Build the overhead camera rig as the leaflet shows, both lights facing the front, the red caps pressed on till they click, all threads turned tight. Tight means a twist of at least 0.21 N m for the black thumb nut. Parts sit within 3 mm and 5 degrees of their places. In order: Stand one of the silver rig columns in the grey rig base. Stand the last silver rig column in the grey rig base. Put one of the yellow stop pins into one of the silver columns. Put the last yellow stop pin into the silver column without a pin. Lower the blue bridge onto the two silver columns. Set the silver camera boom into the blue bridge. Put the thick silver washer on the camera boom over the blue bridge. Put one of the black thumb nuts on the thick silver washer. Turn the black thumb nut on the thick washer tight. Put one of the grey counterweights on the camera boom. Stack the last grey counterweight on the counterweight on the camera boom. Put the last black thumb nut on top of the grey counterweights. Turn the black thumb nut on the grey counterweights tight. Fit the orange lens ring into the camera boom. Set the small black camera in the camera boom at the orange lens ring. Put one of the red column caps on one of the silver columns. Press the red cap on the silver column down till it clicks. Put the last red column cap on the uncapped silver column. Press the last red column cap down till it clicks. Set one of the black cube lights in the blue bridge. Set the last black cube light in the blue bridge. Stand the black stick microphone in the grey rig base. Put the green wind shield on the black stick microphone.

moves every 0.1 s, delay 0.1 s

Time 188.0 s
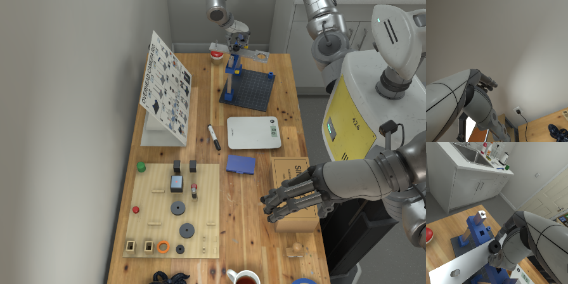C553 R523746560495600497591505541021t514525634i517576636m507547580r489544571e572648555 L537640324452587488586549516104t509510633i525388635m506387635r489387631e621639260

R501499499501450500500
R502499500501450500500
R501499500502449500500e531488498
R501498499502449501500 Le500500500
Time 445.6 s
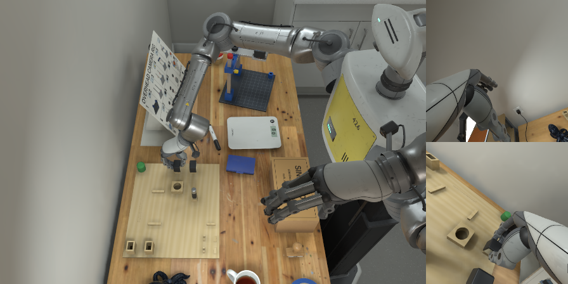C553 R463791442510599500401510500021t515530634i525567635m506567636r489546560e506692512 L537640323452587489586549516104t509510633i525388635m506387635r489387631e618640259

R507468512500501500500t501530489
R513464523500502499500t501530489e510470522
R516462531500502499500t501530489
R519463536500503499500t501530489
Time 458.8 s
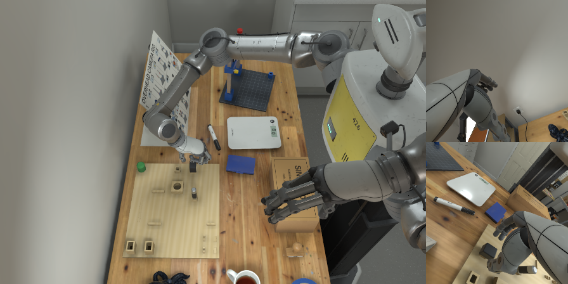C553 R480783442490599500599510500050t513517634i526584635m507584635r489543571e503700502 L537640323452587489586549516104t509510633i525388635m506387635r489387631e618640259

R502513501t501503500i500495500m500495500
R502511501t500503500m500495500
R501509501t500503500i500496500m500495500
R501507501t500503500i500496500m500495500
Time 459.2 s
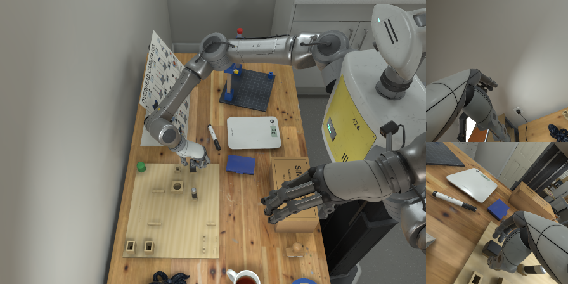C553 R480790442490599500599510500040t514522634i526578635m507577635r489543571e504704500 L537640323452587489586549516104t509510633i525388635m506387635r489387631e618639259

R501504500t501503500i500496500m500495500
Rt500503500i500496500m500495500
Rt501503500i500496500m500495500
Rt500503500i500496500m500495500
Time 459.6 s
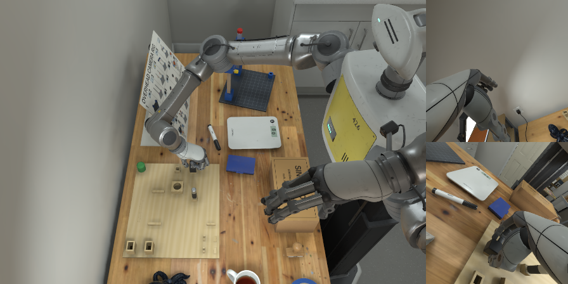C553 R480792441490599500599510500031t514525634i526573635m507571635r489543571e504705500 L537640323452587489586549516104t509510633i525388635m506387635r489387631e618639259

Rt501503500i500496500m500495500
Rt501503500i500496500m500498500
Rt500499500i500496500m500500499
Ri500495500
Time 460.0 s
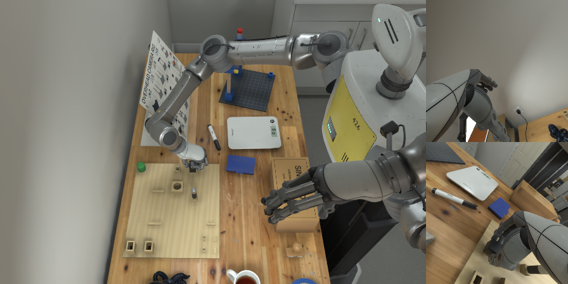C553 R480792441490599500599510500025t515527634i526568635m507567636r489543571e504705500 L537640323452587489586549516104t509510633i525388635m506387635r489387631e618639259

Rt500507499i499498499m500495498
Rt502519495i498493497m499490496r500501497
R501498501t503530491i498488495m499485495r500500497
R501488501t503530490i498485495m499485494r500500497
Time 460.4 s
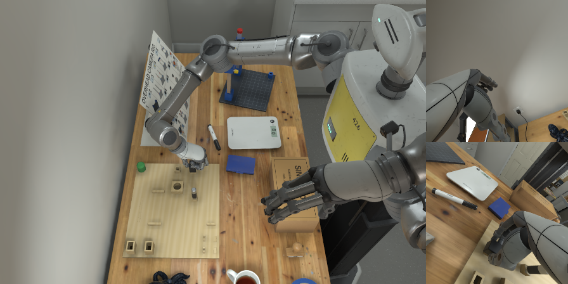C553 R480792441490599500599510500023t515528634i525567635m507566635r489543571e504705500 L537640323452587489586549516104t509510633i525388635m506387635r489387631e618640259

R501475503t503529490r500500497
R504464512500501500500t502529490m499484493r500500497
R509458523500502500500t502529490r500500497
R512458532500503500500t502529490r500501497
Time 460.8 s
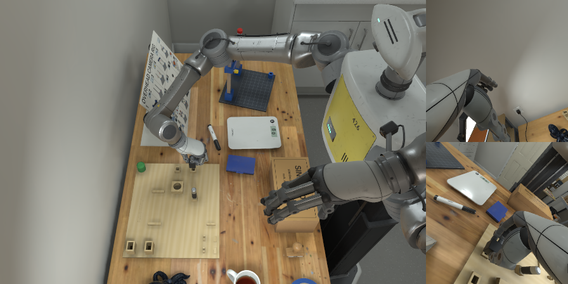C553 R481783443489599500599511500021t515530634i526566635m507566635r489544566e504699504 L537640323452587489586549516104t509510633i525388635m506387635r489387631e618640259

R514460538500503499500t502529490r500501497
R515463542500503499500t502529490r500501497
R515465543500502499500t502529490r500501497
R516466544500502499500t502529490
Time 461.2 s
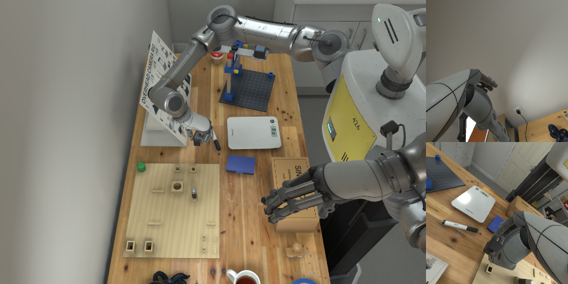C553 R486766458489599501599511495021t515529634i526566635m506566635r489545563e511688521 L537640324452587489586549516104t509510633i525388635m506387635r489387631e618640259

R516467544500503499500t502529490r500501499
R516468545500503499500t502529490r500501499
R517469546t502529490
R517470546501502499500t502529490
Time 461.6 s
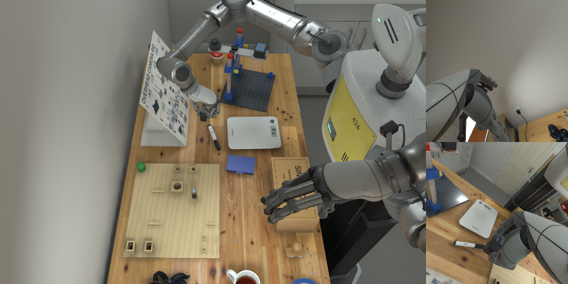C553 R492752477489599501599511492021t515529634i526566635m506566635r489546561e524676536 L537640324452587489586549516104t509510633i525388635m506387635r489387631e618640259

R517471546501503499500t501529490
R517472547500503499500t501529490
R517473547500503499500t501529490
R517474547t501529490
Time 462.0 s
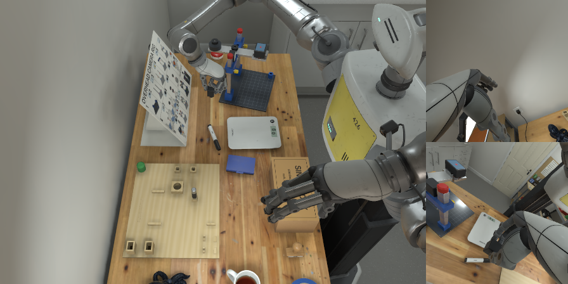C553 R499740497489599501599511488021t515529634i526566635m506566635r489546560e540665547 L537640324452587489586549516104t509510633i525388635m506387635r489387631e618640259

R518475547501502499500t501529489m499484492
R518475548501503499500t501529489
R518477548501503499500t501529490
R518479549501502499500t501529490m500484492
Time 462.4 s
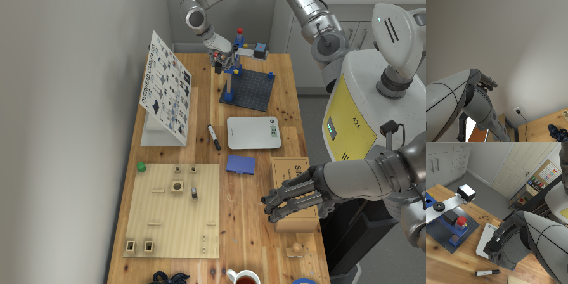C553 R506729517490599501598510485020t515529634i525566635m506566635r489546560e556654553 L537640324452587489586549516104t509510633i525388635m506387635r489387631e618640259

R518481549501502500500t500529490
R519483550501503500500t500529490
R519486551t500529490i498486495
R519491551501502500500t500529490
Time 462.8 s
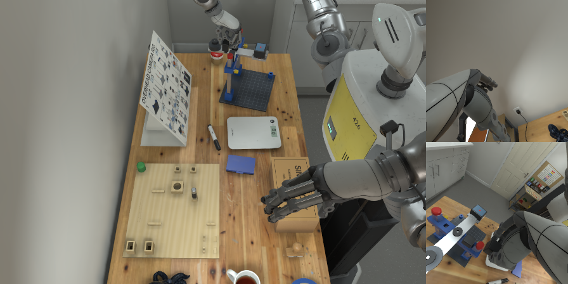C553 R513721539491600502598510481021t515529634i525566635m506566635r489546560e570646555 L537640324452587489586549516104t509510633i525388635m506387635r489387631e618640259

R520498551501503500500t500529490
R519508549501503500500t500529490
R517519546501502499500t500529490
R514533536501502499500t500529490
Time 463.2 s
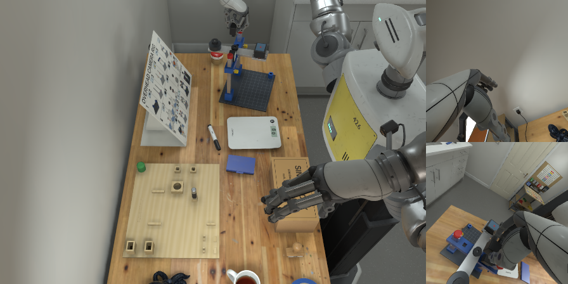C553 R521720560491600502597510477021t515529634i526566635m506566635r489546560e578641554 L537640324452587489586549516104t509510633i525388635m506387635r489387631e618640259

R510543523501502500500t500529490
R506539512t499529490
R503528504501501500500t499529490
R502515499t499529490
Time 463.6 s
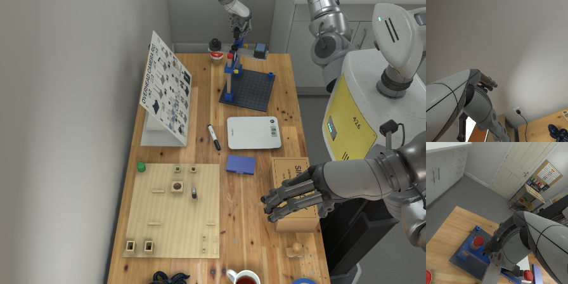C553 R525736572492600502596509475021t515529634i526566635m506566635r489546560e575645555 L537640324452587489586549516104t509510633i525388635m506387635r489387631e618640259

Rt499529490
R502499498501500501500t499529490
Rt499529490i498487495
Rt499529490
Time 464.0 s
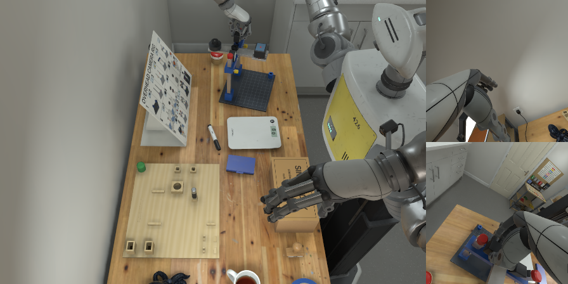C553 R525740572492600503596509474021t515529634i526566635m506566635r489546560e574646556 L537640324452587489586549516104t509510633i525388635m506387635r489387631e618640259

Rt499529490
Rt499529490
Rt499529490
R501498497t498529490
Rt498529490
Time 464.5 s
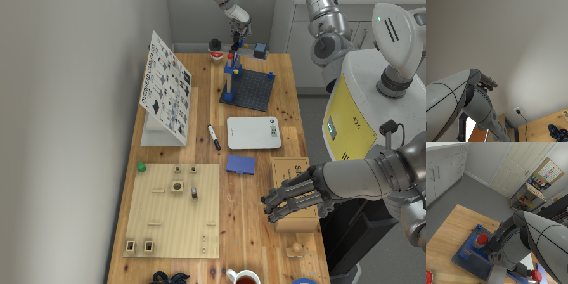C553 R525740572491600503596509474021t515529634i526566635m506566635r489546560e574646556 L537640324452587489586549516104t509510633i525388635m506387635r489387631e618640259

Rt498529490
Rt498529490
Rt498529490
R502500499t498529490
R503502499t498529490
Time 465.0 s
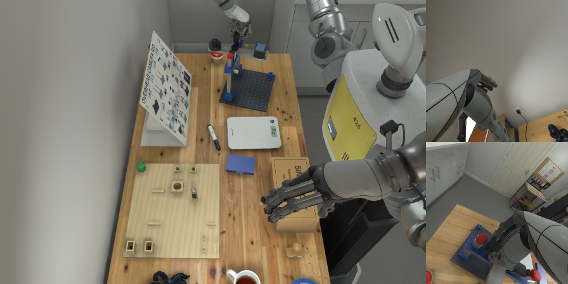C553 R525740572491600503596509474021t515529634i526566635m506566635r489546560e574646555 L537640324452587489586549516104t509510633i525388635m506387635r489387631e618640259

R503503499t498529490
R503503499t498529490
R502503499t498529490
R502504499t497529490
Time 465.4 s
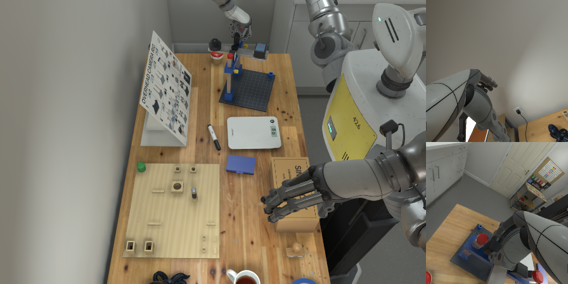C553 R526741572491600503596509474021t515529634i526566635m506566635r489546560e573646556 L537640324452587489586549516104t509510633i525388635m506387635r489387631e618640259

R501504499t497529490
R501504499t497529490
R502504499t497529490
R502503499t497529490
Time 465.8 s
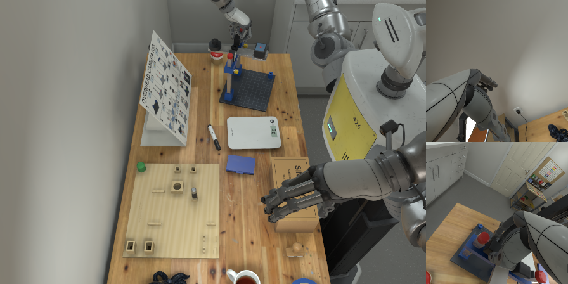C553 R526744572491600503596509474021t515529634i526566635m506566635r489546560e573647556 L537640324452587489586549516104t509510633i525388635m506387635r489387631e618640259

R502503499t497529490
R502504499t497529490
R502504499t497529490i498488496m499483492
R501503499t497529490
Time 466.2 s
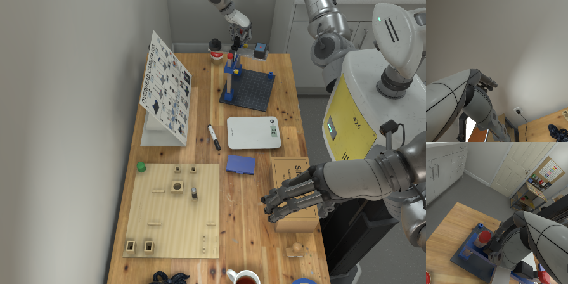C553 R526746572491600503596509474021t515529634i526566635m506566635r489546560e572648556 L537640324452587489586549516104t509510633i525388635m506387635r489387631e618640259

R501502499t497529490
R501499499t496529490
Rt496529490
R501499500t496529489m500483491
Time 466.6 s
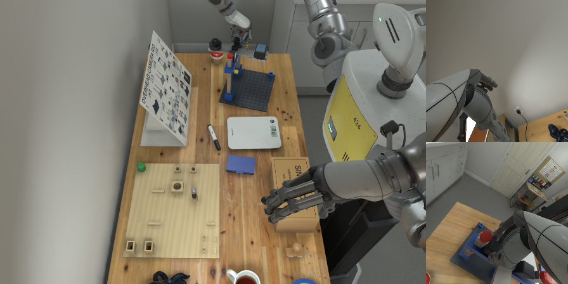C553 R526746572491600503596509474021t515529634i525566635m506565635r489546560e572648556 L537640324452587489586549516104t509510633i525388635m506387635r489387631e618640259

Rt496529489
Rt496529489
Rt496529490
Rt497522493i499491497m500487494
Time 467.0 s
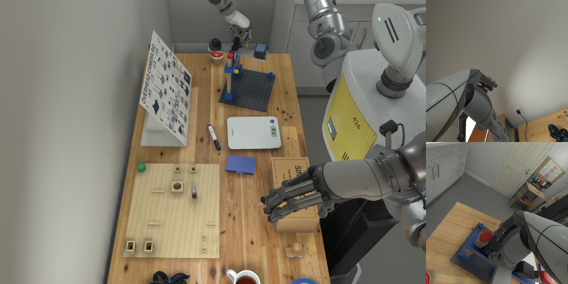C553 R526746572491600503596509474021t515529634i525566635m506565635r489546560e572648556 L537640324452587489586549516104t509510633i525388635m506387635r489387631e618640259

Rt498508498i500497499m500496498
Rt500499500i500501500m499500500
Rm499501500
Ri500501500m500501500
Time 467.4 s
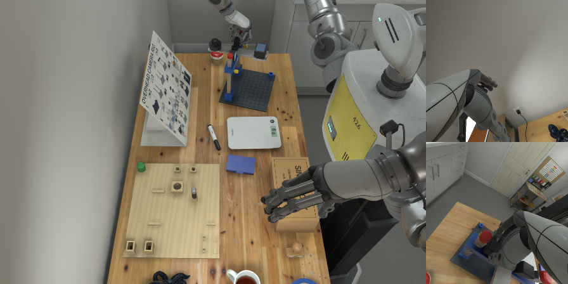C553 R526746572491600503596509474023t515528634i526567635m506566635r489546560e572648556 L537640324452587489586549516104t509510633i525388635m506387635r489387631e618640259

R501499499t500500499i500501500
Rt500498500i500503500m500503500
Rt499495500i500509500m500510500r500499503
Rt499491500i500511500m500513500r500499506
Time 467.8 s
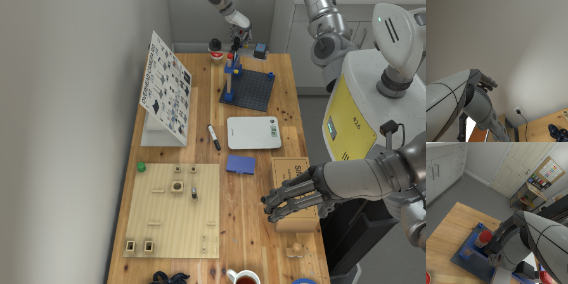C553 R526746572491600503596509474026t515526633i526569635m506568635r489546560e572648556 L537640324452587489586549516104t509510633i525388635m506387635r489387631e618640259

Rt499492500i500511500m501512500r500499507
Rt499496500i500507500r500499506
Rt500500501r500499505
R501497499r500499504
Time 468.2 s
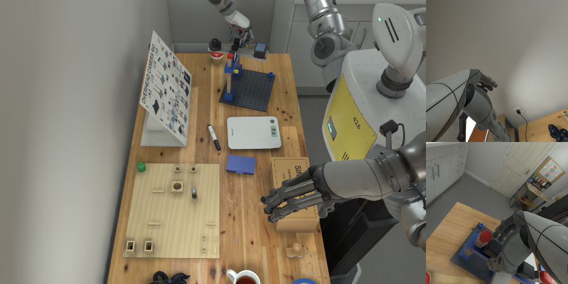C553 R526746572491600503596509474048t513518634i526581635m507582635r489545567e572648556 L537640324452587489586549516104t509510633i525388635m506387635r489387631e618640259

R501488498
R500477494500499500500t500501500
R496471480500496500500
R491471466500492499500
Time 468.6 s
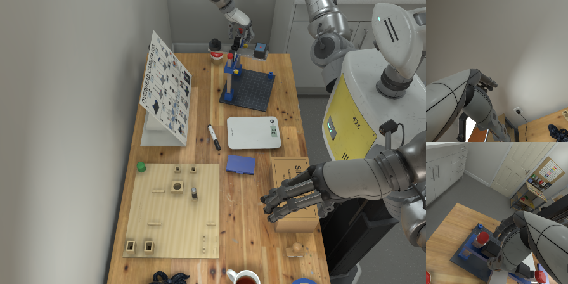C553 R526742571491600503596509475048t513519634i526582635m507582635r489544571e574646556 L537640324452587488586549516104t509510633i525388635m506387635r489387631e618640259

R488475456500490499500
R487481451500490499500
R487486449500490499500
R486490448500489499500
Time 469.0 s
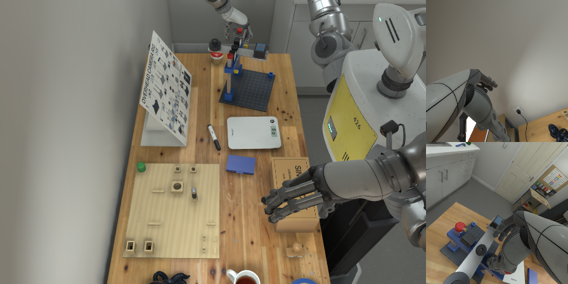C553 R521731554492600503599509488047t513519634i526582635m507582635r489544571e574644555 L537640324452587488586549516104t509510633i525388635m506387635r489387631e618640259

R486495448499489499500
R486499447499489499500
R487503448499490499500
R487505448500490499500
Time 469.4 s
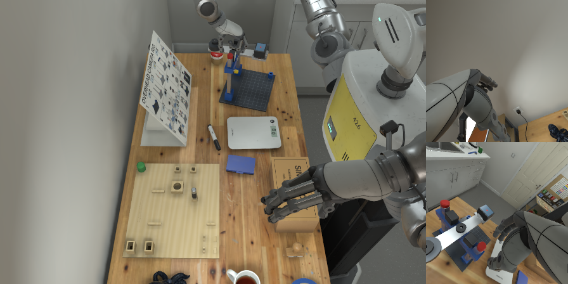C553 R515729532492600502600507504047t513519634i526582635m507582635r489544571e566649555 L537640324452587488586549516104t509510633i525388635m506387635r489387631e618639259

R487508448500490499500e459523491
R487510448499489499500
R487512449499489499500
R488514450500490499500
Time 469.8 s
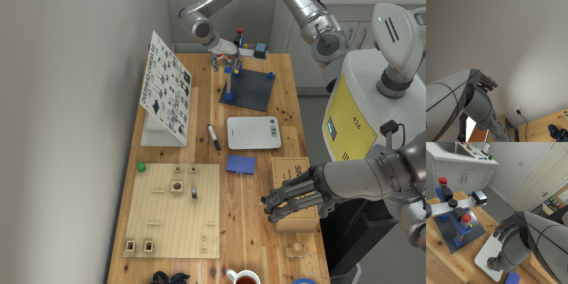C553 R509733510494600501598506519047t513519634i526582635m507582635r489544571e549659551 L537640324452587489586549516104t509510633i525388635m506387635r489387631e617640259

R488516450500490499500
R489518451500489499500e456525472
R488519451499489500500e456516466
R488519451499489500500e457509462
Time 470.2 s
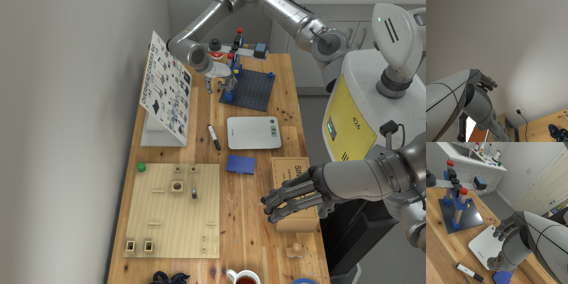C553 R503740489496600501594504535047t513519634i526582635m507582635r489544571e530671541 L537640324452587488586549516104t509510633i525388635m506387635r489387631e618639259

R488519452500490500500e459509460
R488520453500490500500e462513457
R488521453500489499500e464509454
R489521454499489499500e468510452
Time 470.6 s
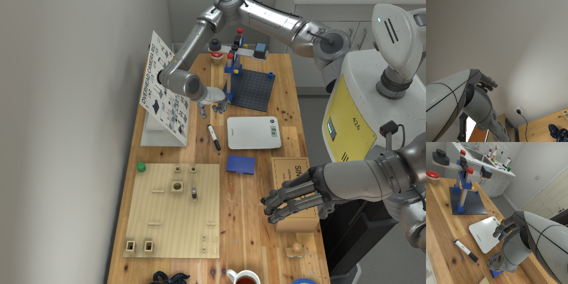C553 R497749468497600500587503549047t513519634i526582635m507582635r489544571e512676524 L537640323452587488586549516104t509510633i525388635m506387635r489387631e618639260

R489522454499490500500e473515453
R488523454500490500500e476518450
R488522454500489500500e477509445
R488521453499489500500e481506445
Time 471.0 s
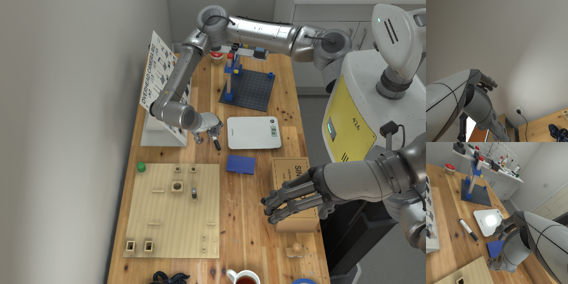C553 R492758448499600500579501562047t513519634i526582635m507582635r489544571e500682503 L537640323452587488586549516104t509510633i525388635m506387635r489387631e618639259

R488521453499489501500
R488521454499489501500
R488520454499490500500
R489519455500490500500
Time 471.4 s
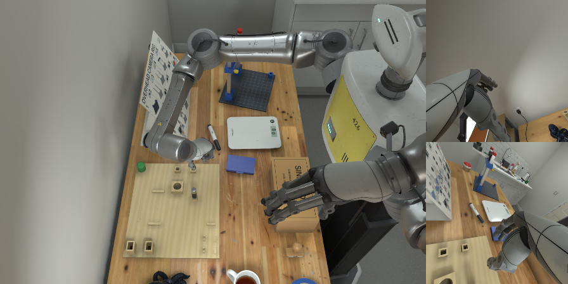C553 R486768427500600500568500574047t513519634i526582635m507582635r489544571e494686479 L537640323452587489586549516104t509510633i525388635m506387635r489387631e618639260

R491515463500491500500
R494510474499494501500
R497505487499497501500
hold
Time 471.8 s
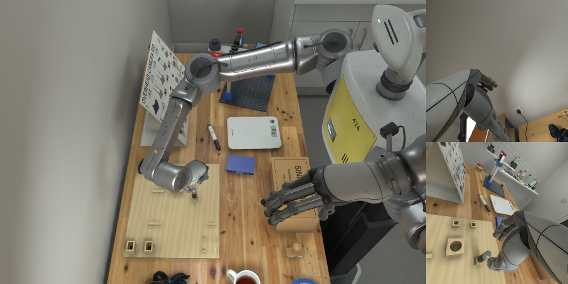C553 R482775411501600501558499581047t513519634i526582635m507582635r489544571e493691460 L537641323452587489586549516104t509510633i525388635m506387635r489387631e618639260

hold
hold
hold
hold
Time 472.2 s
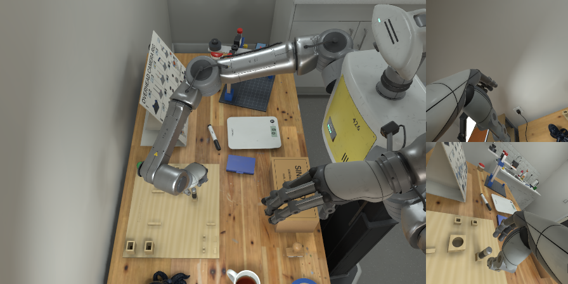C553 R482775410500600500557500582047t513519634i526582635m507582635r489544571e493692459 L537640323452587489586549516104t509510633i525388635m506387635r489387631e618639260

R501500502
R501500503
hold
hold
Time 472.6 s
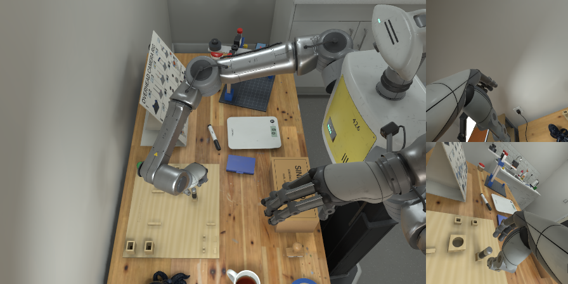C553 R482775410500600500557500582047t513519634i526582635m507582635r489544571e493692459 L537640323452587489586549516104t509510633i525388635m506387635r489387631e618639260

hold
hold
R501506501t501504500i500497500m500497500
R501513502t501505500i500495500m500495500
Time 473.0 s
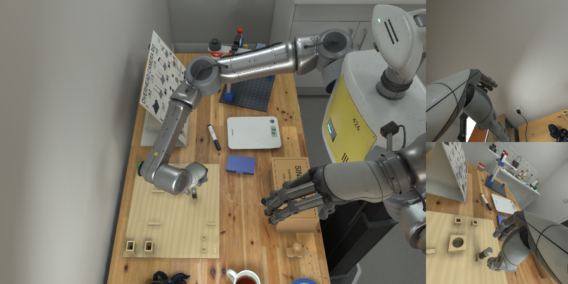C553 R482776410500600500557500582047t513519634i526582635m507582635r489544571e493692459 L537640323452587489586549516104t509510633i525388635m506387635r489387631e618639260

R502516503499500501500t501505500
R502515502t501505500i500495500m500495500
R502513502t501504500i500495500m500495500
R501511501t501504500i500495500m500495500
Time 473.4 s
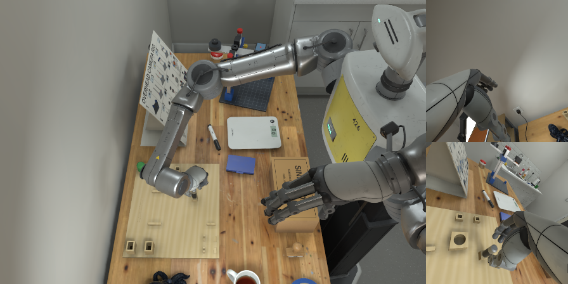C553 R482783411500600500558500582035t514525634i526576635m507576635r489544571e494695458 L537640323452587489586549516104t509510633i525388635m506387635r489387631e618639260

R501509501t501504500i500495500m500495500
R501506501t501504500i500495500m500495500
R501503501t501504500i500495500m500495500
Rt501504500i500495500m500495500
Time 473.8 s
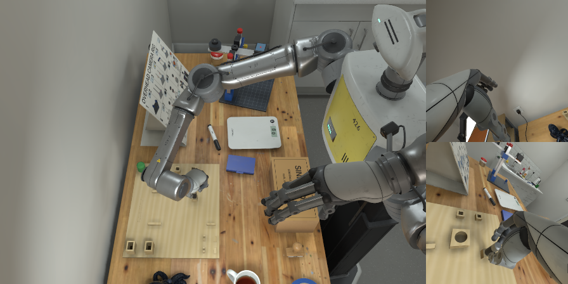C553 R482786410500600500558501582024t515530634i526570635m507570635r489544571e495698457 L537640323452587489586549516104t509510633i525388635m506387635r489387631e618639260

Rt501504500i500495500m500495500
Rt501504500i500495500m500495500
Rt501504500i500495500m500495500
Rt501504500i500495500m500495500
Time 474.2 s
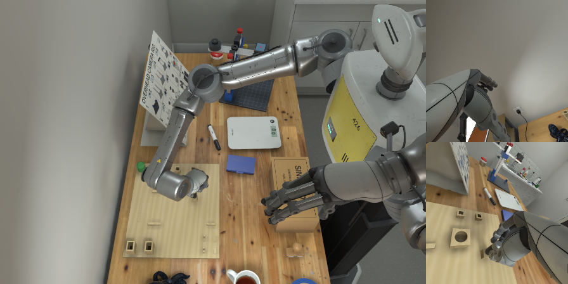C553 R482786410499600500558501582014t516534634i526564636m507564635r489544571e495698457 L537640323452587489586549516104t509510633i525388635m506387635r489387631e618639260

Rt500500499m500499500
Rt501508497i499497498m500497498r500500499
Rt502516495i498494498m500494497r500500497
Rt502522493i498492497m499492496
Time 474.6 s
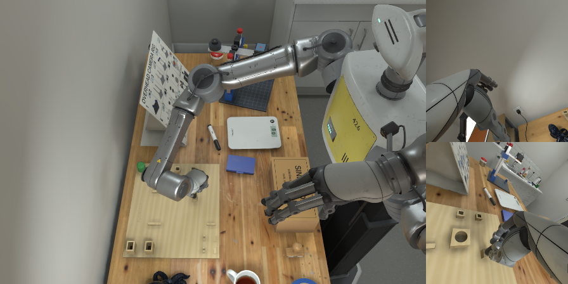C553 R482786410499600500558501582011t516535634i526562635m507562635r489544571e495698457 L537640323452587489586549516104t509510633i525388635m506387635r489387631e618639260

R501497501t502520494i498491497m499492496r500500497
R501487501t502519494i498490496m499491496r500500497
R503477502500501500500t501518494i498489496r500500497
R516474508500505500500t501519494r500501497
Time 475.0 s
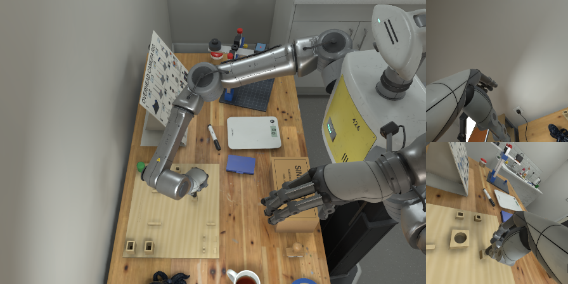C553 R482783410499600500558501582009t516537634i526562636m506562635r489544566e495697458 L537640323452587489586549516104t509510633i525388635m506387635r489387631e618639260

R532477514500511500500t501519494r500501497
R542480522500515499500t501519494r500501497
R545482527500518499500t501519494r500501497
R545482532500519499500t501518494
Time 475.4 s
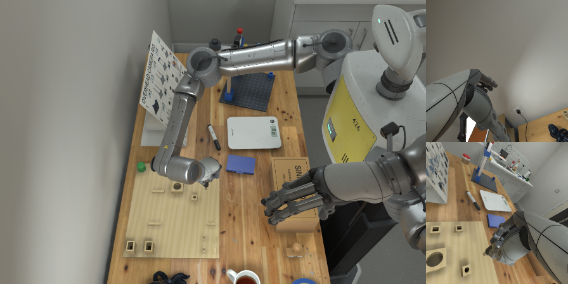C553 R495774417499600500570501571009t516537634i526562636m506562635r489545563e494692470 L537640323452587489586549516104t509510633i525388635m506387635r489387631e618639260

R543481534500519498500t501518494r500501498
R541480537500519498500t501518494
R539479538500519498500t501518494r500501499
R538479540500519498500t501518493
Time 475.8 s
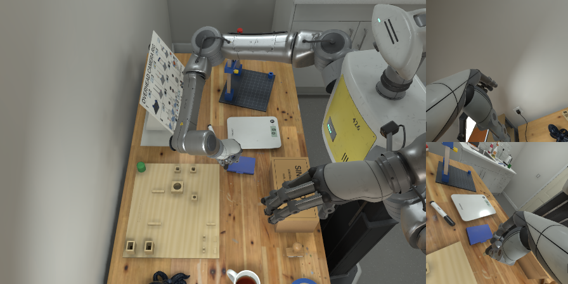C553 R513766431498600499587502549009t516537634i526562636m506562635r489546560e497690491 L537640323452587489586549516104t509510633i525388635m506387635r489387631e618640259

R537479541501520499500t501518493
R536479542501520499500t501518494
R535479543500519498500t501518494
R533480544500519498500t500518494
